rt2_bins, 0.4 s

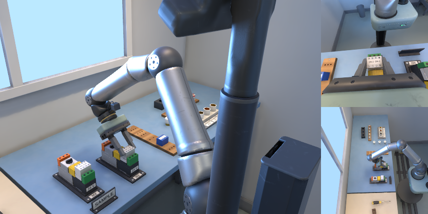R 431 -99 102, -71 0 -70, 0 100 -1, 43. Base. Camera -223 510 698, 57 -70 -43, -76 -64 2

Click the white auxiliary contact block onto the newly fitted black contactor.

0 126 128 121 127 126 128 177 128 128 128
